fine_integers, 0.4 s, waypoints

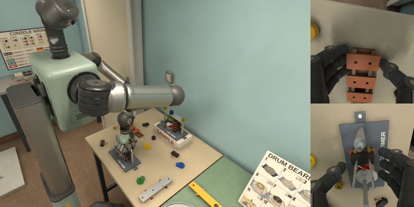R 274 -58 88, 0 0 -100, -100 2 0, 58, tips 0 -38 145, 23 36 146, 0 38 146, -23 36 146. L 454 229 18, -3 1 -100, 100 6 -2, 56, tips 0 39 145, 23 -32 147, 0 -35 147, -23 -32 147. Base. Camera -138 -809 939, 54 65 -53, 77 -64 0
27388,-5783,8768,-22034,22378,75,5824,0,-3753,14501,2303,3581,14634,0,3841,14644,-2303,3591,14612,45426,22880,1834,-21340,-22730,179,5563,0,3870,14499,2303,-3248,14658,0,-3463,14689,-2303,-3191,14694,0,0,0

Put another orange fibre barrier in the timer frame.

27388,-5783,9168,-21957,22506,-43,5855,0,-3849,14503,2303,3679,14635,0,3750,14694,-2303,3677,14614,45419,22909,1881,-21390,-22778,239,4059,0,3359,14411,2303,-3022,14608,0,-2972,14585,-2303,-2822,14636,28,-18,-3
